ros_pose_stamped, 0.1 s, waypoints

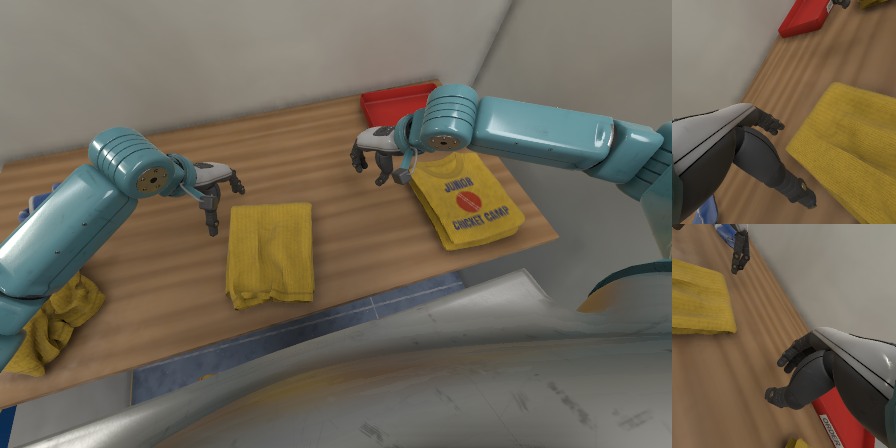R 451 -204 112, 0 0 -100, 91 42 0, 36, tips 15 21 124, 21 72 125, 4 72 125. L 472 101 92, -15 8 -99, -85 50 17, 96, tips 15 12 123, 21 -104 125, 4 -106 125. Base. Head -18 61. Camera 123 -20 565, 45 -15 -88, -31 -95 0
right_pose: {position: {x: 0.4515, y: -0.2042, z: 0.1123}, orientation: {x: 0.537, y: 0.844, z: -0.001, w: 0.000}}
right_gripper: {position: 0.0363}
right_thumb: {thumb_x: 0.0151, thumb_y: 0.0210, thumb_z: 0.1244}
right_index: {index_x: 0.0209, index_y: 0.0724, index_z: 0.1251}
right_middle: {middle_x: 0.0041, middle_y: 0.0722, middle_z: 0.1253}
left_pose: {position: {x: 0.4725, y: 0.1011, z: 0.0923}, orientation: {x: 0.497, y: -0.864, z: -0.073, w: 0.046}}
left_gripper: {position: 0.0960}
left_thumb: {thumb_x: 0.0152, thumb_y: 0.0117, thumb_z: 0.1231}
left_index: {index_x: 0.0211, index_y: -0.1041, index_z: 0.1248}
left_middle: {middle_x: 0.0038, middle_y: -0.1062, middle_z: 0.1254}
base: {forward: 0.0000, left: 0.0000, turn_left: 0.000}
head: {pan: -0.317, tilt: 1.072}

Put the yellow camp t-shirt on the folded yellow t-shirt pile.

right_pose: {position: {x: 0.4550, y: -0.1912, z: 0.1083}, orientation: {x: 0.537, y: 0.844, z: -0.001, w: 0.000}}
right_gripper: {position: 0.0259}
right_thumb: {thumb_x: 0.0156, thumb_y: 0.0271, thumb_z: 0.1234}
right_index: {index_x: 0.0209, index_y: 0.0698, index_z: 0.1246}
right_middle: {middle_x: 0.0041, middle_y: 0.0701, middle_z: 0.1248}
left_pose: {position: {x: 0.4757, y: 0.0988, z: 0.0898}, orientation: {x: 0.495, y: -0.864, z: -0.080, w: 0.048}}
left_gripper: {position: 0.0734}
left_thumb: {thumb_x: 0.0153, thumb_y: -0.0056, thumb_z: 0.1244}
left_index: {index_x: 0.0210, index_y: -0.0925, index_z: 0.1250}
left_middle: {middle_x: 0.0038, middle_y: -0.0922, middle_z: 0.1253}
base: {forward: 0.0001, left: -0.0005, turn_left: 0.000}
